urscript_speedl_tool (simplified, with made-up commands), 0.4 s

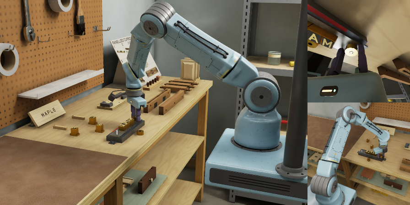R -75 513 1560, 1 100 1, -46 0 89, 35. Base. Camera 551, 0 28 96, 100 -1 0

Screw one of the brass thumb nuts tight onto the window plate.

speedl(in_tool([0.032, -0.014, 0.000, 0.00, 0.01, -2.18]), a=5)
rq_move(129)
set_base([0.000, 0.000, 0.000])
